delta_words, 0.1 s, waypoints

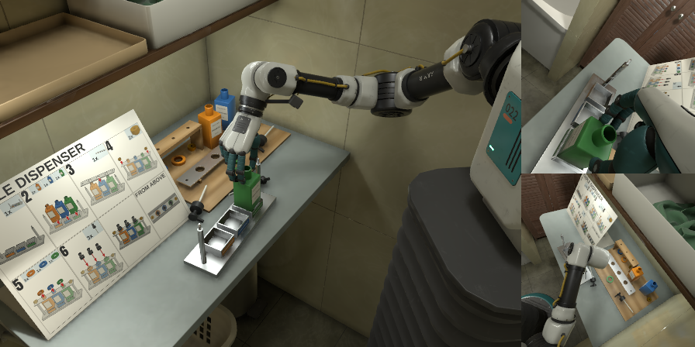R -36 675 834, 1 100 -2, -48 -1 -88, 44, tips 15 15 124, 24 75 125, 6 74 124, -10 41 63, -22 40 56. Base. Camera 808, 0 63 77, 100 0 0

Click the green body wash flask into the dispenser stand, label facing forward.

R right 1 tipaway 0 close 1t500502500i500500500m501502501r500500502l500500502 B500500500
